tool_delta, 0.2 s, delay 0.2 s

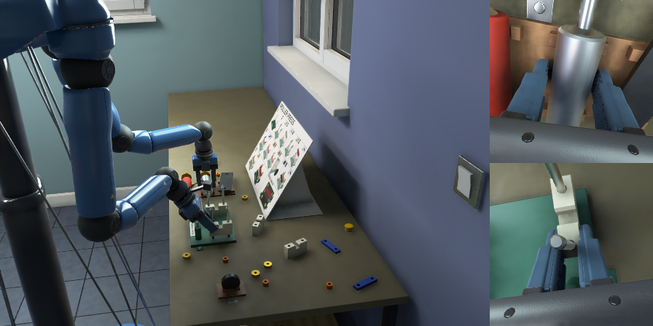R -131 808 1280, 57 82 9, 16 0 -99, 18. L -178 841 1637, 0 100 0, 99 0 15, 47. Base. Camera 868, -1 42 91, 100 3 0

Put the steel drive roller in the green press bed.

R492501511501499500515 L500500500500500500485 B500500500
